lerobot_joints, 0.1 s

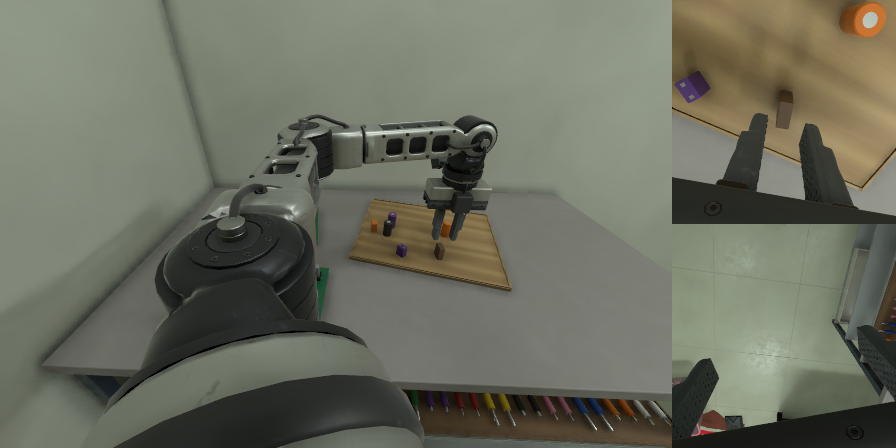R joints 158 36 -122 91 -39 104 -134, 353 -196 374, 0 0 -100, 0 100 0, 110. L joints 91 74 -88 87 -90 93 82, 438 454 75, 0 0 -100, 93 -37 0, 27. Torso joints 314. Base. Head 72 33. Camera 68 85 407, 26 79 -55, 95 -31 0
{"right_j1.pos": 158.4, "right_j2.pos": 36.3, "right_j3.pos": -122.4, "right_j4.pos": 91.5, "right_j5.pos": -38.7, "right_j6.pos": 104.3, "right_j7.pos": -134.2, "right_grip.pos": 100, "left_j1.pos": 90.6, "left_j2.pos": 73.5, "left_j3.pos": -87.8, "left_j4.pos": 87.0, "left_j5.pos": -90.0, "left_j6.pos": 92.8, "left_j7.pos": 82.1, "left_grip.pos": 24, "t1.pos": 314.4, "forward.pos": 0.0, "left.pos": 0.0, "turn_left.pos": 0.0, "pan.pos": 71.9, "tilt.pos": 33.4}

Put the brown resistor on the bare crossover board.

{"right_j1.pos": 158.4, "right_j2.pos": 36.3, "right_j3.pos": -122.4, "right_j4.pos": 91.5, "right_j5.pos": -38.7, "right_j6.pos": 104.3, "right_j7.pos": -134.2, "right_grip.pos": 100, "left_j1.pos": 90.1, "left_j2.pos": 73.5, "left_j3.pos": -87.9, "left_j4.pos": 86.8, "left_j5.pos": -90.1, "left_j6.pos": 92.2, "left_j7.pos": 84.4, "left_grip.pos": 24, "t1.pos": 314.4, "forward.pos": 0.0, "left.pos": 0.0, "turn_left.pos": 0.0, "pan.pos": 71.9, "tilt.pos": 33.4}
